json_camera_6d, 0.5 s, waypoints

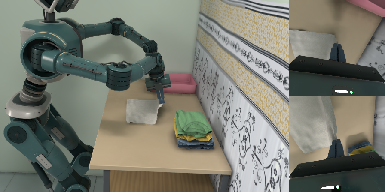R 80 21 1433, 19 86 48, 98 -18 -6, 2. L 69 -66 1659, 20 89 41, 98 -19 -6, 2. Base. Camera 646, 6 -93 -37
{"right": {"position": [0.080, 0.021, 1.433], "rotation": [-0.035, -0.482, 0.875, 0.981, -0.185, -0.062], "gripper": 0.002}, "left": {"position": [0.069, -0.066, 1.659], "rotation": [-0.023, -0.416, 0.909, 0.980, -0.187, -0.061], "gripper": 0.002}, "base": [0.000, 0.000, 0.000]}

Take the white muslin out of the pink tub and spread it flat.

{"right": {"position": [0.007, 0.022, 1.429], "rotation": [-0.059, -0.472, 0.879, 0.925, -0.356, -0.129], "gripper": 0.000}, "left": {"position": [-0.005, -0.064, 1.655], "rotation": [-0.063, -0.475, 0.878, 0.923, -0.363, -0.130], "gripper": 0.000}, "base": [0.000, 0.000, 0.000]}
